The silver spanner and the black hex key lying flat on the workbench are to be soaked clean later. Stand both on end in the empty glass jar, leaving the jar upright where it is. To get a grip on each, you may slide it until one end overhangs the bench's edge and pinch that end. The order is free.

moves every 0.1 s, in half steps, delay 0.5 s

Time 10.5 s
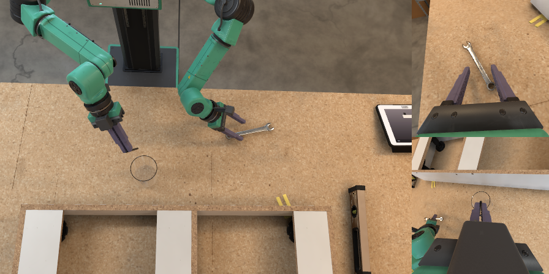C571 R474771325537576447407531480004e408735416 L561816359573567487483500401051e544739427

R517496489484490513500
R508496495491494507500
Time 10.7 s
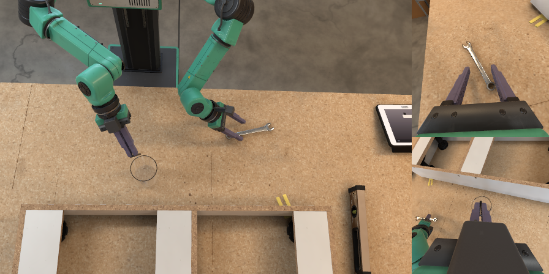C571 R477771322535574443407522472004e413736416 L562816359573567487483500401051e544739427

R500498500
hold
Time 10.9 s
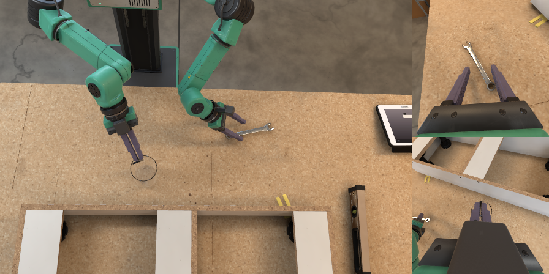C571 R481771319533573440407512464004e419738416 L562816359573567487483500401051e544739427

hold
hold
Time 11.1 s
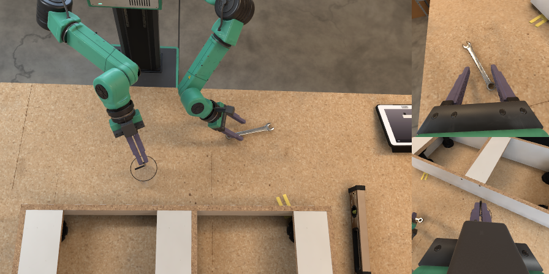C571 R484771317531571436409503459004e423739416 L562816359573567487483500401051e544739427

hold
R495498507
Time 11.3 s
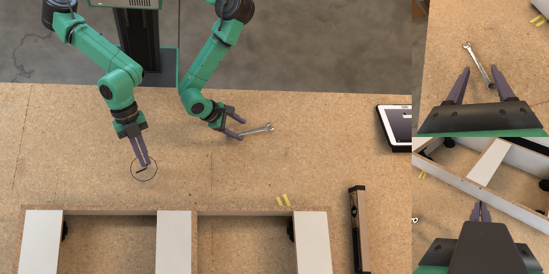C571 R485771316531570435409500458004e424740416 L562816359573567487483500401051e544739427

hold
R493498506
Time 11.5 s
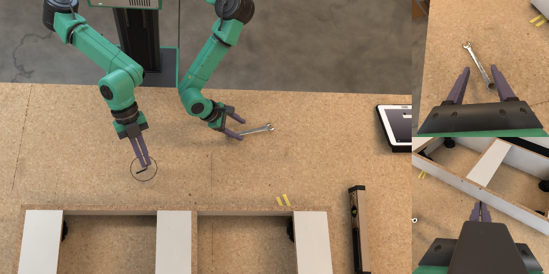C571 R485771316531569435409500458004e424740416 L562816359573567487483500401051e544739427

hold
hold
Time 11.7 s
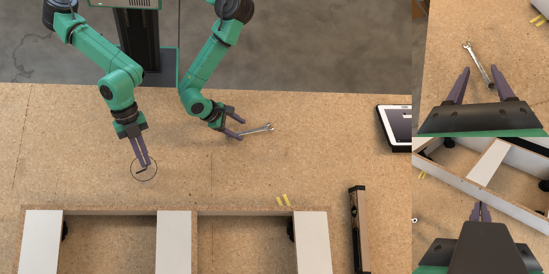C571 R485771316531570435409500458004e424740416 L562816359573567487483500401051e544739427

R497518503 L499500504
R497540503499500502500 L499502504500502500500
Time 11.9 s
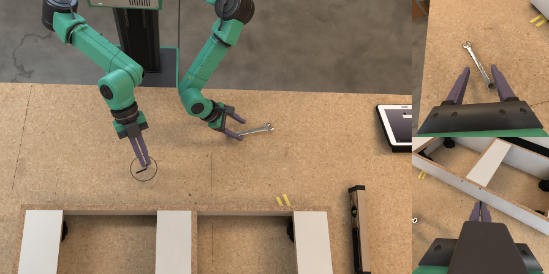C571 R485770316530569435409500458004e423739416 L562816359573567487483500401051e544739427

R497556503e489514494 L497504503
R497564503e489514496 L497504501
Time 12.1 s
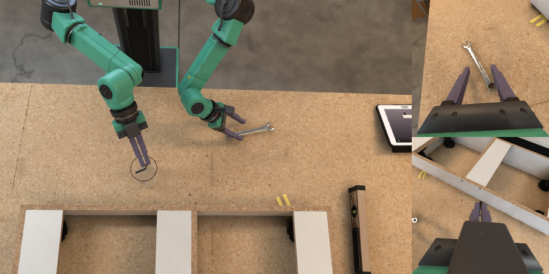C571 R484770316531569435409500458004e422739416 L562816359573567487483500401051e544739427

R496568505 L499504502
R496568505 L499504504501502498500
